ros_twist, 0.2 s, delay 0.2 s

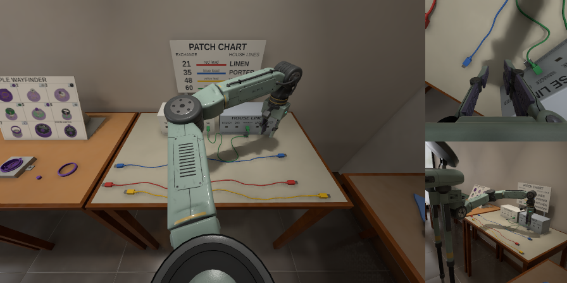R 751 -239 106, 0 0 -100, 69 73 0, 30. Base. Head 0 45. Camera 238 0 551, 71 0 -70, 0 -100 0

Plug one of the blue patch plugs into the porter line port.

twist: {linear: {x: -0.084, y: -0.101, z: -0.074}, angular: {x: 0.01, y: 0.04, z: -1.19}}
gripper: {position: 0.030}
cmd_vel: {linear: {x: 0.000, y: 0.000}, angular: {z: 0.00}}
head: {pan: 0.00, tilt: 0.00}
